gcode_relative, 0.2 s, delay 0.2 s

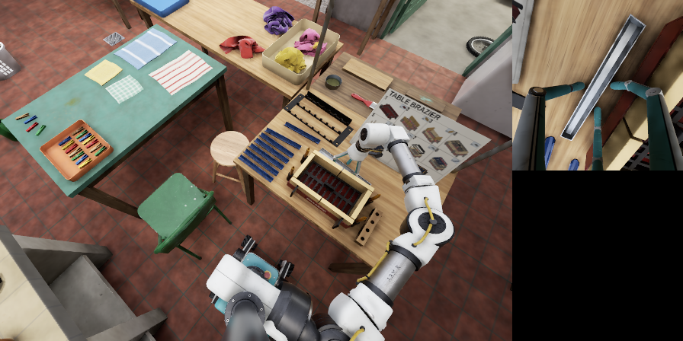R 701 -101 22, 0 0 -100, -98 21 1, 60, tips 0 -37 199, 31 18 199, -31 18 199. Base. Camera 105 26 970, 34 22 -91, 53 -85 -1

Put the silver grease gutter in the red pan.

G91 G1 X0.0 Y0.0 Z0.0 A0.0 B0.0 C0.0 S60.4
